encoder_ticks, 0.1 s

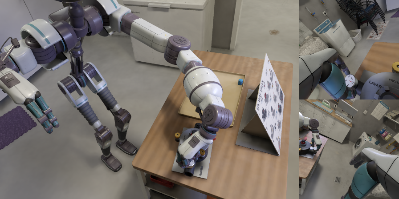R joints 104 94 -43 126 -88 88 -146, 496 -455 1293, 0 0 -100, 100 0 0, 119, tips 21 -14 152, 30 130 154, 6 130 155. L joints 100 7 -78 48 108 -74 -72, 836 -129 902, 0 0 -100, 29 96 0, 27, tips 21 -25 154, 22 -88 155, 9 -56 78. Torso joints 464. Base. Camera 1124 -569 1795, -52 49 -69, 76 64 -12
3228,3119,1562,3486,1048,3044,382,119,21,-14,152,30,130,154,6,130,155,3187,2125,1159,2593,3274,1203,1224,27,21,-25,154,22,-88,155,9,-56,78,464,0,0,2048

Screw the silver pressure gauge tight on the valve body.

3229,3119,1563,3486,1048,3046,382,119,21,-14,152,30,130,154,6,130,155,3195,2202,1107,2745,3218,1372,1508,30,22,-21,154,21,-92,155,9,-56,78,463,0,0,2048
